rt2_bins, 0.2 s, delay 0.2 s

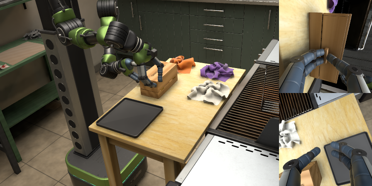R 663 -283 147, 37 0 -93, -24 -97 -10, 24, tips 0 -21 145, 12 20 146, -12 20 147. L 503 -106 53, 97 0 -23, 23 -1 97, 3, tips 0 10 144, 12 -10 146, -12 -10 146. Base. Camera 1203 -1117 687, -52 69 -51, 83 54 -11

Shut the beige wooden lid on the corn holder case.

0 128 128 128 128 128 128 206 128 128 128 128 128 128 128 128 128 127 128 128 128 128 128 255 128 128 128 128 128 128 128 128 128 128 128 128
